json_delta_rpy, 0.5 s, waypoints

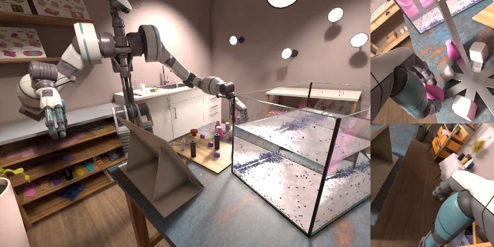R 447 -362 252, 0 0 -100, 100 0 0, 119, tips 21 -14 152, 30 130 154, 6 130 155. L 444 620 54, 0 0 -100, -98 -20 0, 32, tips 22 -31 153, 30 -84 154, 6 -83 154. Camera 1262 -199 470, -84 42 -34, 47 88 -7

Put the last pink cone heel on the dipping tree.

{"right": {"position": {"x": 0.1, "y": -0.2, "z": -0.1}, "thumb": {"thumb_x": -0.1, "thumb_y": 0.1, "thumb_z": 0.0}, "index": {"index_x": 0.0, "index_y": -0.1, "index_z": 0.0}}, "left": {"position": {"x": -0.5, "y": -0.1, "z": -14.3}, "grip": 0.14, "thumb": {"thumb_x": 2.9, "thumb_y": -24.1, "thumb_z": -6.8}, "index": {"index_x": -0.8, "index_y": 17.2, "index_z": -5.1}, "middle": {"middle_x": 0.5, "middle_y": 7.4, "middle_z": -2.9}}}
